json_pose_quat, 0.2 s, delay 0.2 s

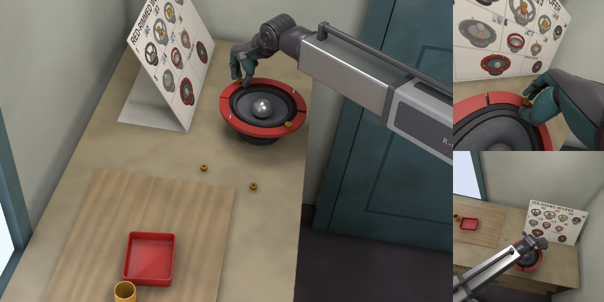R 760 -380 115, -1 1 -100, 80 -60 -2, 23, tips 15 28 122, 24 67 123, 7 66 123, -8 31 78, -18 32 70. Base. Camera 383 818 1059, 23 -68 -70, -92 -37 7
{"arm": {"position": [0.760, -0.380, 0.115], "rotation": [0.008, -0.895, -0.446, 0.002], "gripper": 0.023, "thumb": [0.015, 0.028, 0.122], "index": [0.024, 0.067, 0.123], "middle": [0.007, 0.066, 0.123], "ring": [-0.008, 0.031, 0.078], "little": [-0.018, 0.032, 0.070]}, "base": [0.000, 0.000, 0.000]}

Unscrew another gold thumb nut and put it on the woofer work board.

{"arm": {"position": [0.761, -0.380, 0.115], "rotation": [-0.002, -1.000, -0.024, 0.002], "index": [0.024, 0.068, 0.123], "ring": [-0.008, 0.031, 0.077]}}
